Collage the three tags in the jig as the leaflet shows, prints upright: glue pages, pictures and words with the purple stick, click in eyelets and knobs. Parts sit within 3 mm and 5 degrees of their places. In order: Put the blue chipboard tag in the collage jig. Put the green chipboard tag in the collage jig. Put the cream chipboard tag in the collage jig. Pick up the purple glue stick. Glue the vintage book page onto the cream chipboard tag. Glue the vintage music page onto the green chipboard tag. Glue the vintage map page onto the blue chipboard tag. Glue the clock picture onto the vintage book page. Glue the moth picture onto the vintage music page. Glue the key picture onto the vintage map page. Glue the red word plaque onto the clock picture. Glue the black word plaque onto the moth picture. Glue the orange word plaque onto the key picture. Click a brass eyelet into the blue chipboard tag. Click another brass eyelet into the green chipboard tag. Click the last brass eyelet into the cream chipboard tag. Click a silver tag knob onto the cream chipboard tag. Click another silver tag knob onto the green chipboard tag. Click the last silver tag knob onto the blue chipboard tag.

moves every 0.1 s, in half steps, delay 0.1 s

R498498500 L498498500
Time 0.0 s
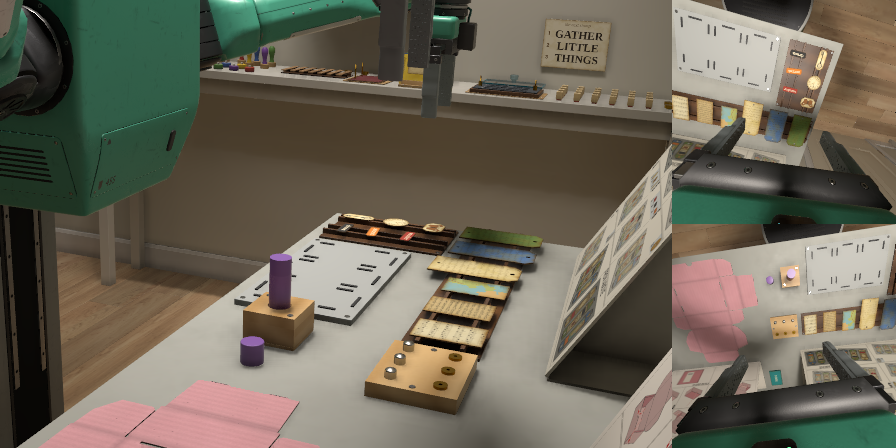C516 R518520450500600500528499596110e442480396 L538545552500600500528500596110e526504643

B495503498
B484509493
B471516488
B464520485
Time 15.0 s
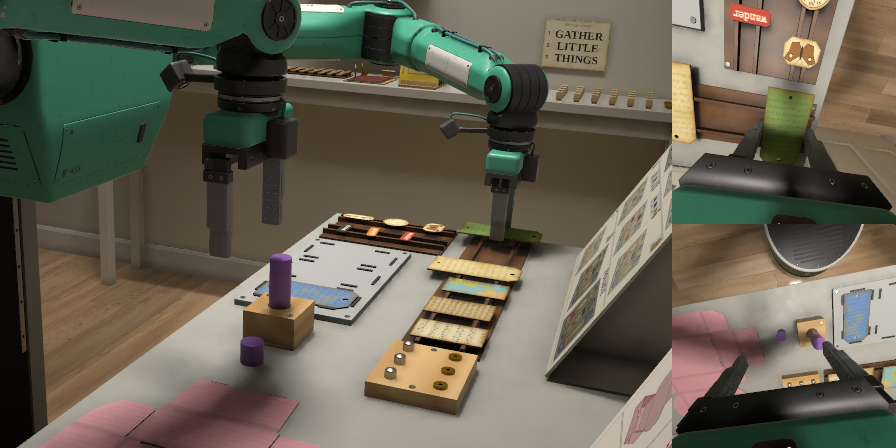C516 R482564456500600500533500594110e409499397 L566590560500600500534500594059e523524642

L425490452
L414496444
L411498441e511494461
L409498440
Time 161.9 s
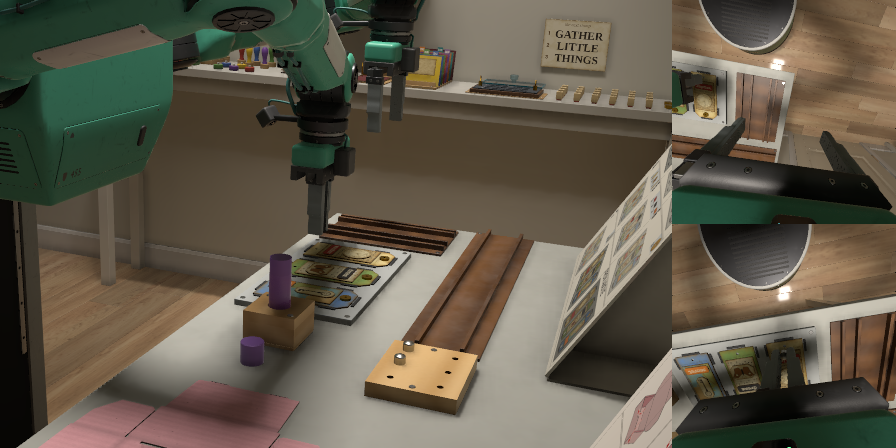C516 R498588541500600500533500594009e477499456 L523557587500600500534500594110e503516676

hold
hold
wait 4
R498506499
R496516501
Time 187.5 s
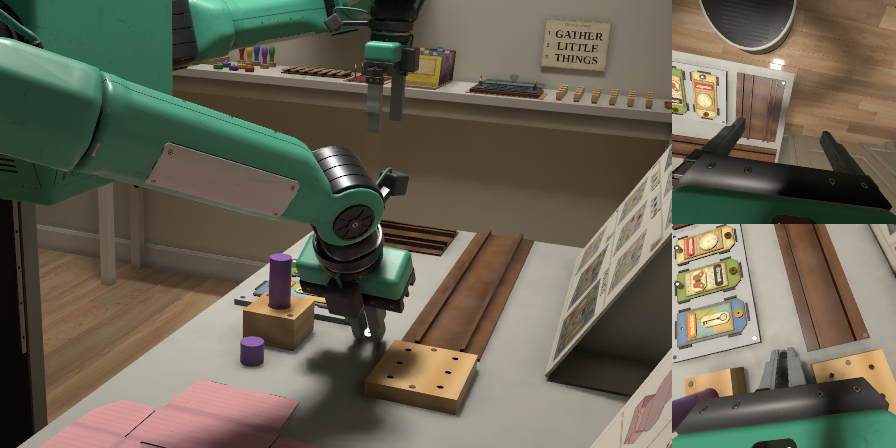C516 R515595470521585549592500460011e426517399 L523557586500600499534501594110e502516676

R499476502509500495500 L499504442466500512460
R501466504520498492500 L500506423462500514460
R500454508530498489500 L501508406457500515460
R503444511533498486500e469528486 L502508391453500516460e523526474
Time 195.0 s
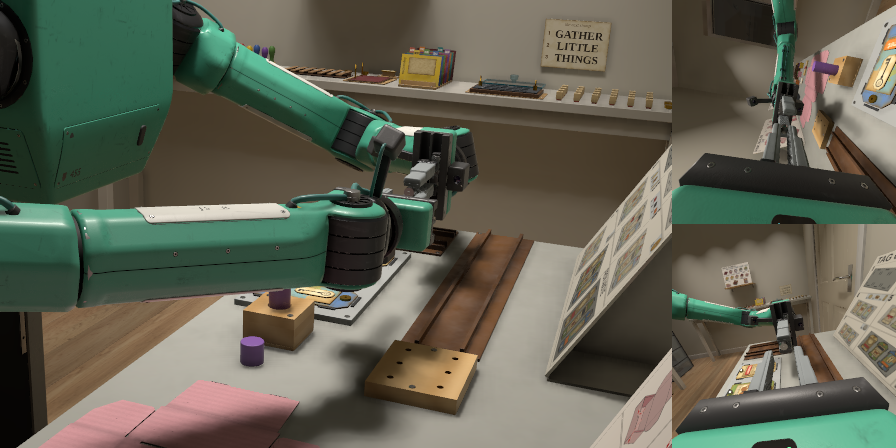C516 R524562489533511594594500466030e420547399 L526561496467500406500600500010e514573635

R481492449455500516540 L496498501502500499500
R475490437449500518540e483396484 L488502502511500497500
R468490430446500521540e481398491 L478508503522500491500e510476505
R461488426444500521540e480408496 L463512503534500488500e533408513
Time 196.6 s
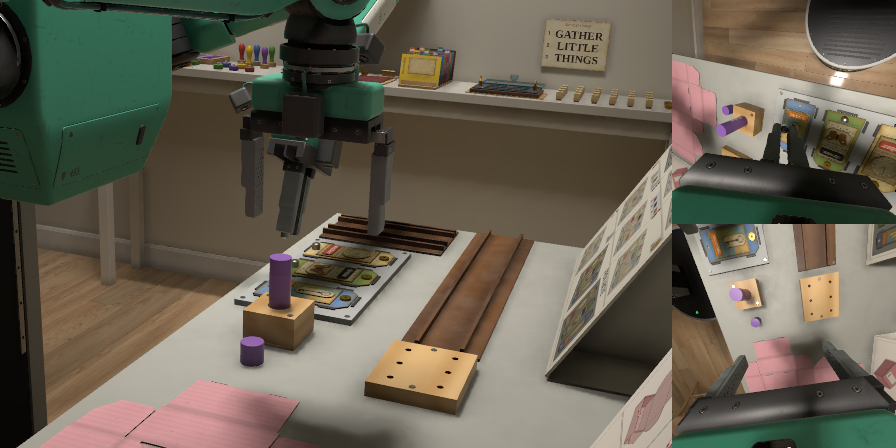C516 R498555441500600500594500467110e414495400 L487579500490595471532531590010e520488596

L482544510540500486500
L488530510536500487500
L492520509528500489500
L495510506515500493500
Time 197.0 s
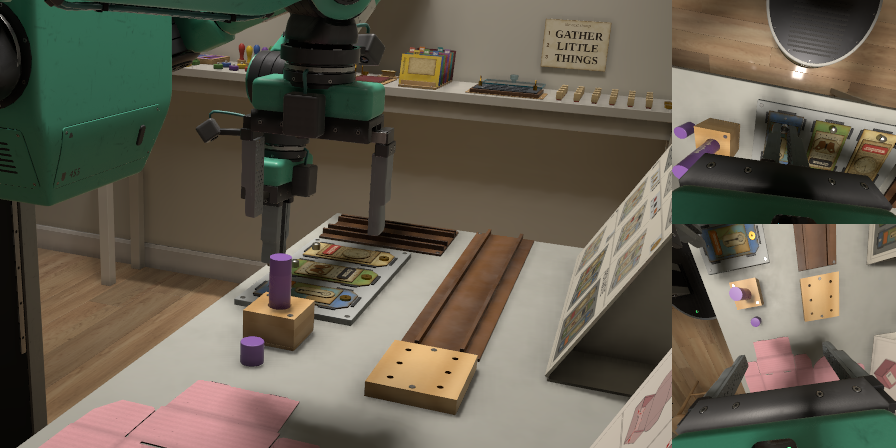C516 R498555441500600500594500467110e414495400 L485586501498600496534505594010e516486581

hold
hold
L499498502500500500500
L498498501
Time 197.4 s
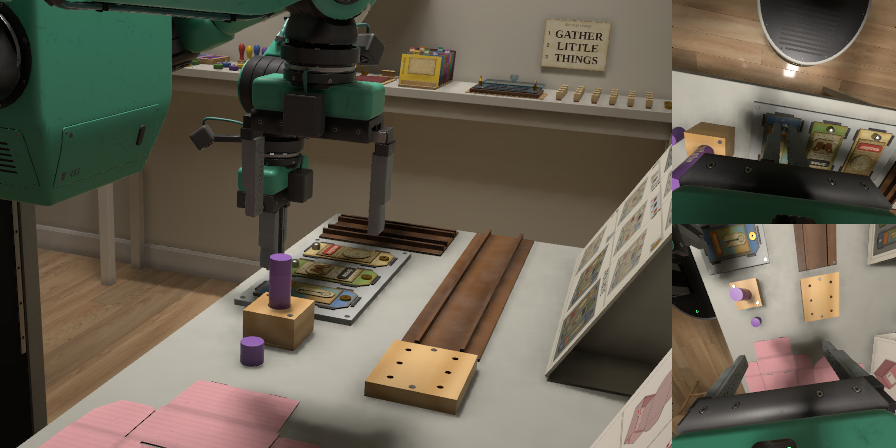C516 R498555442500600500594500467110e414495400 L485587502500600500534500594010e514486577

hold
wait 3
L499498502
L499500502
L498508501
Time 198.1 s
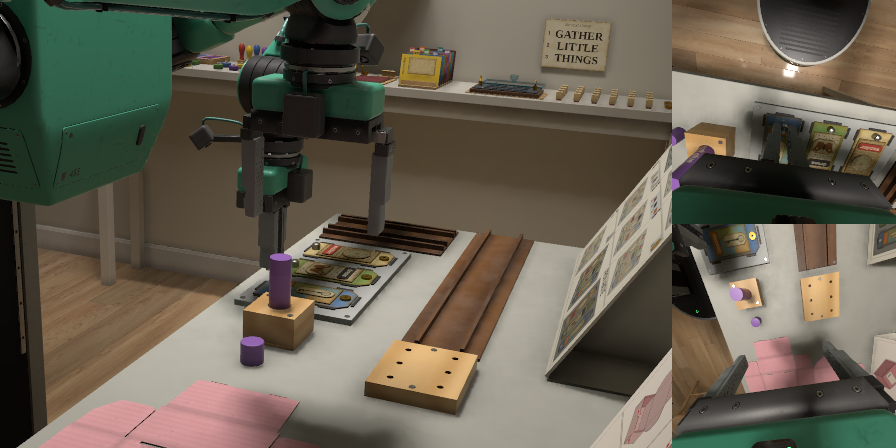C516 R498555441500600500594500467110e414495400 L485587501500600500534500594010e514486576

L496516501
L496516501
L499512502
L499506502
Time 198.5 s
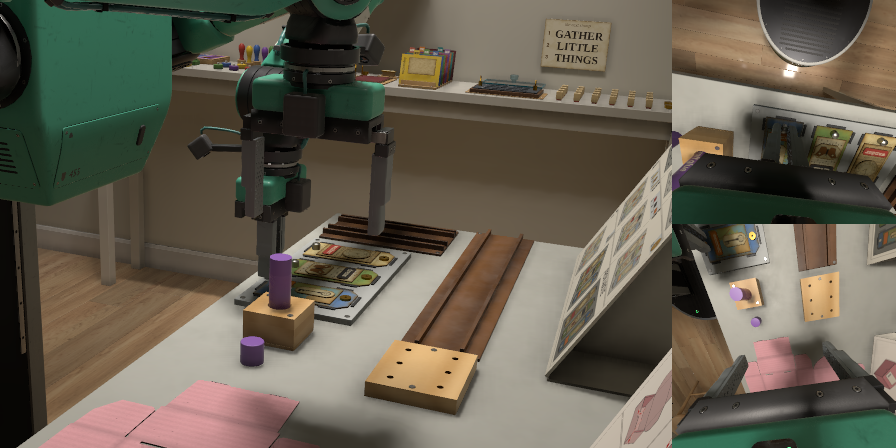C516 R498555441500600500594500467110e414495400 L484591501500600500534500594010e515488575

L499502502
hold
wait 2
L499500502
L499502502
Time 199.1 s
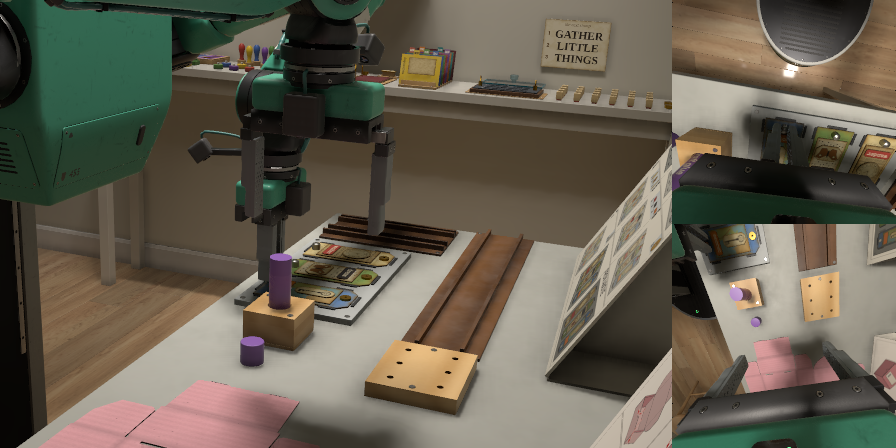C516 R498555441500600500594500467110e414495400 L484591501500600500534500594010e515489575

L499504502
L498504501
L498504501e498502492
L497506503
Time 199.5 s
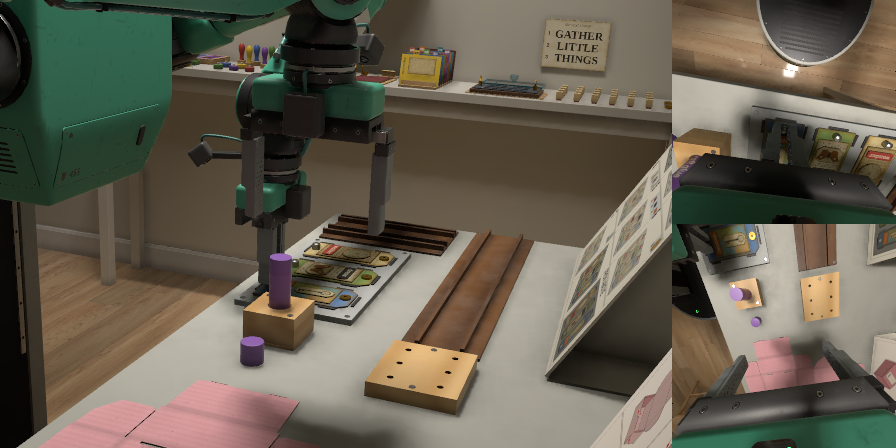C516 R498555441500600500594500467110e414495400 L484593501500600500534500594010e515489574

R499498502 L497510503
L497514503
L497514503
hold
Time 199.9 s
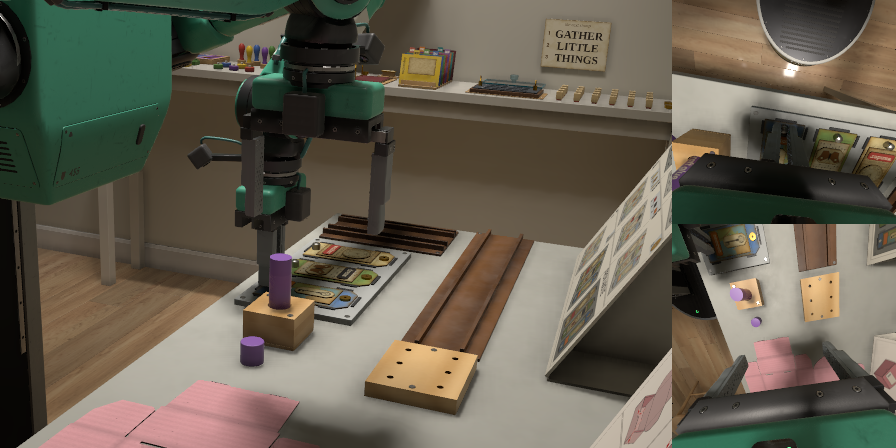C516 R498555442500600500594500467110e414495400 L484593501500600500534500594010e515489574

L497506503
L497500503
L497498503
hold
hold
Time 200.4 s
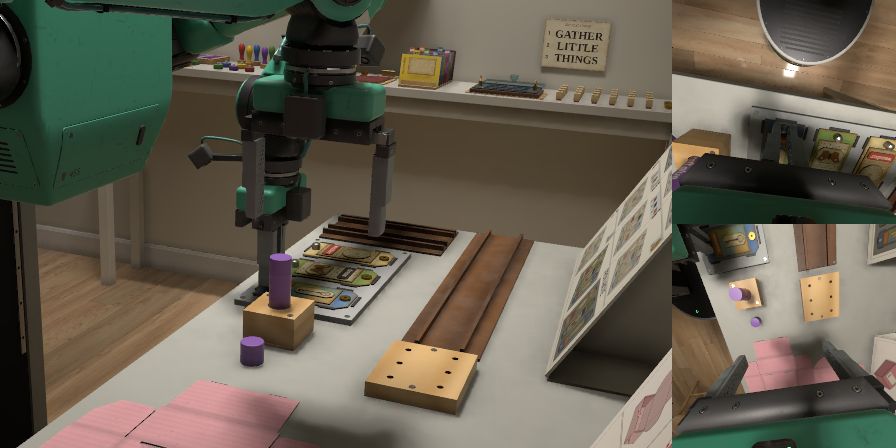C516 R498555441500600500594500467110e414495400 L484593501500600500534500594010e515489574

hold
L497498503500500500514
hold
hold
hold
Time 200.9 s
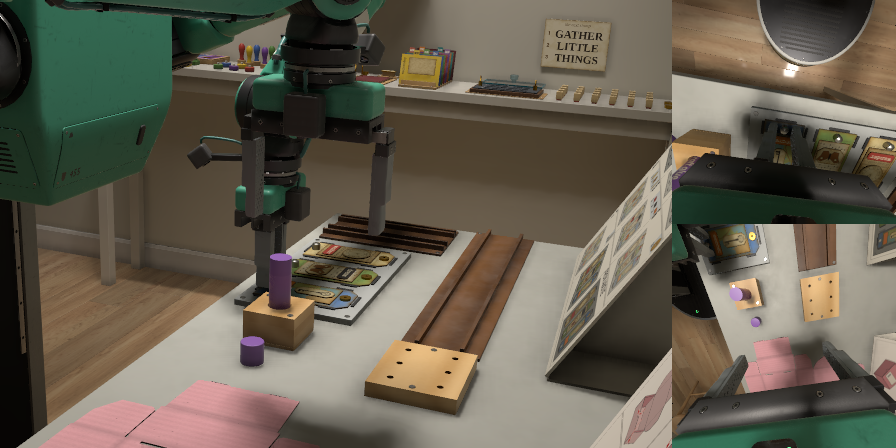C516 R498555441500600500594500467110e414495400 L484593501500600500534500594024e515489574

L501496502
L501484502
L501468502
L502450508
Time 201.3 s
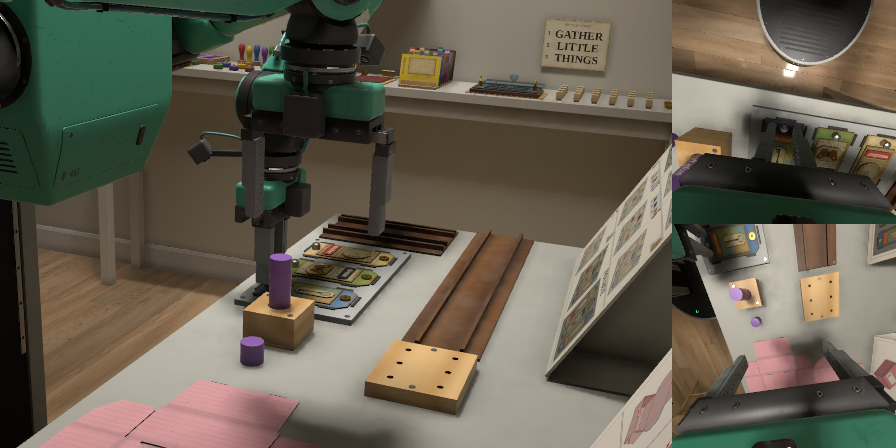C516 R498555441500600500594500467110e414495400 L484591501500600500534500594024e515488574

L508438519500500500540e496466535
L520440544500500500540
L532452570500500500540
L538462585500500500540
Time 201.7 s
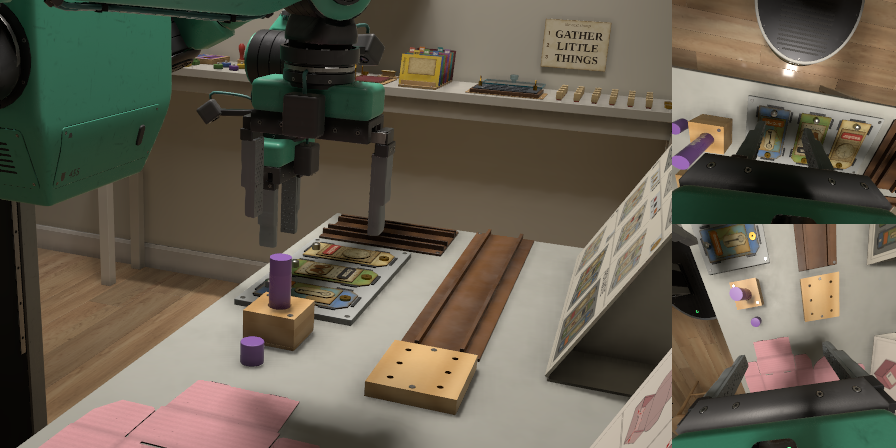C516 R498555441500600500594500467110e414495400 L488578510500600500534500594073e515480589

L540470590500500500537e509486600
L542474590e504488601
L539474588e500496602
L540474590e496500606
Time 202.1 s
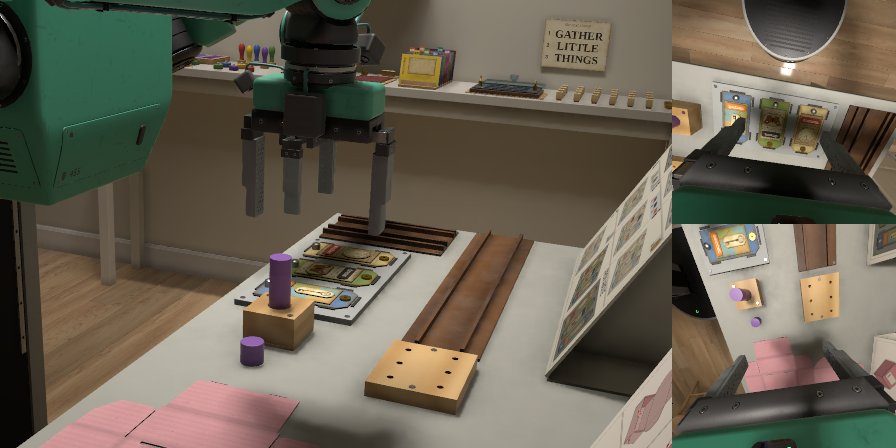C516 R498555441500600500594500467110e414495400 L497572529500600499534501594110e516477612

L540474592e491504607
L542474590e486506605
L542474590e481512604
L540472590e474514602
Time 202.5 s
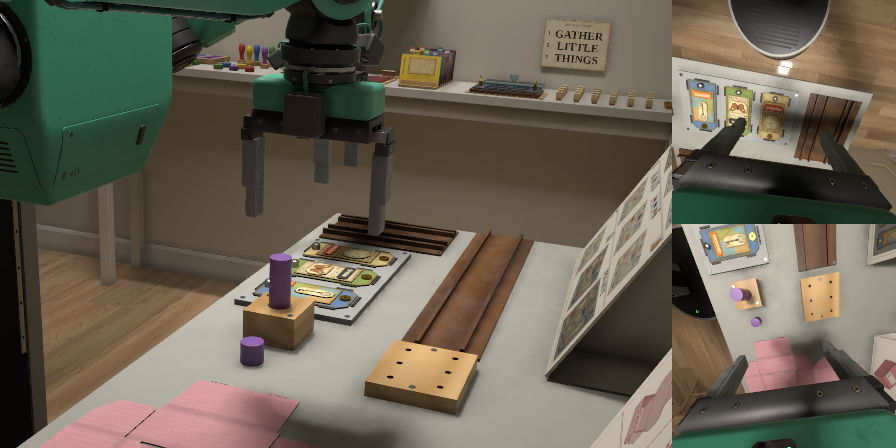C516 R498555441500600500594500467110e414495400 L507566549500600499534501594110e512478636

L540474590e469518599
L542474590502500499500e466522594
L539474586e465526586
L534476577e467524571
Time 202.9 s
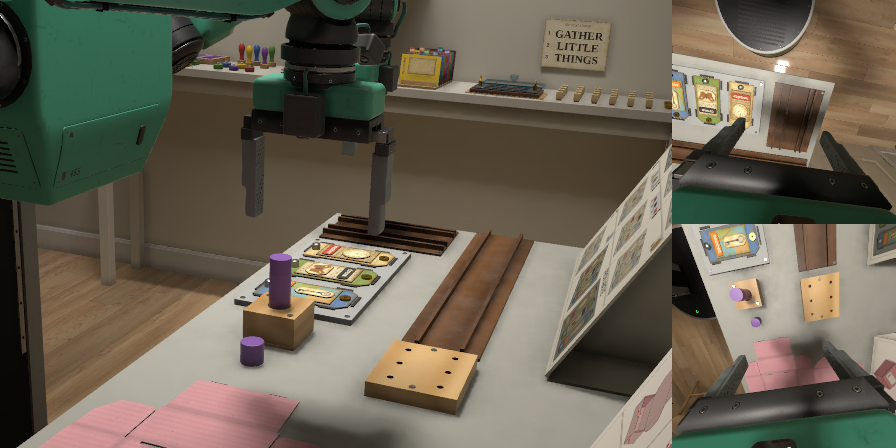C516 R498555442500600500594500467110e414495400 L514561566500600499534501594110e506482653

L530480564
L522486546
L515490529
L507494515
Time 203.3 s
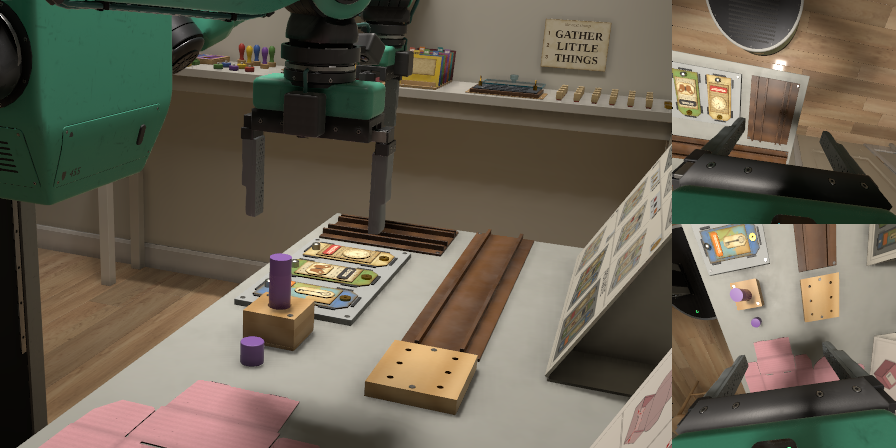C516 R498555442500600500594500467110e414495400 L520558579500600499534500594110e499488669

hold
L498498501
L498498501
hold
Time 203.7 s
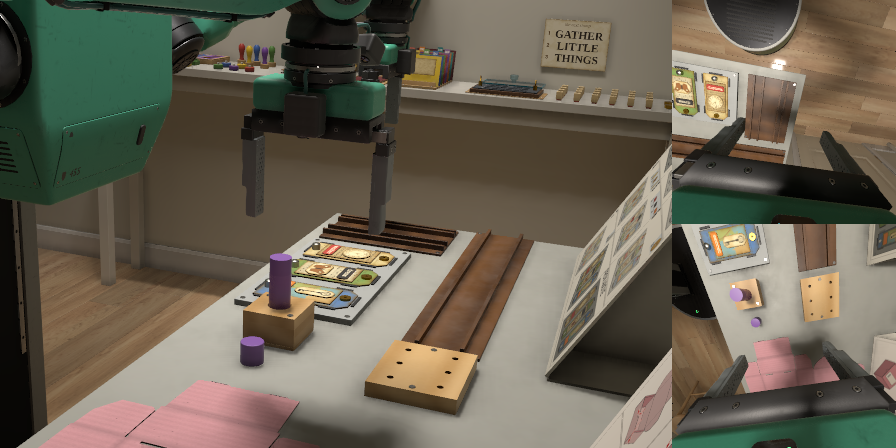C516 R498555442500600500594500467110e414495400 L521557580500600500534500594110e499488669

hold
hold
hold
hold
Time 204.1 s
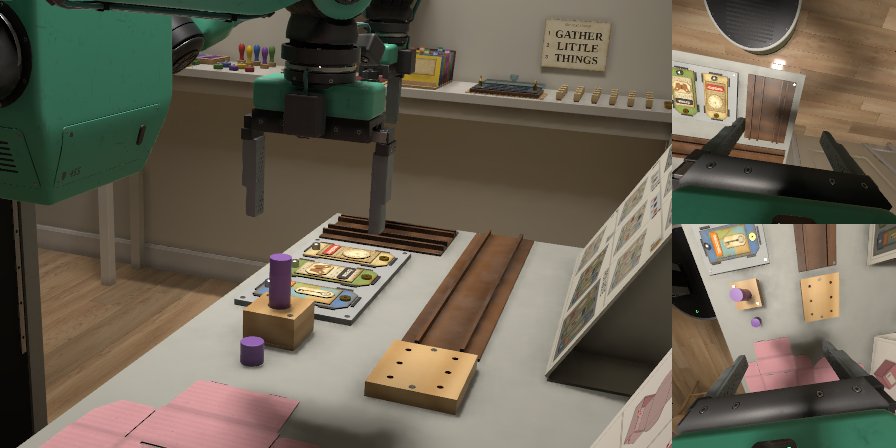C516 R498555442500600500594500467110e414495400 L521557580500600500534500594110e499488669

done
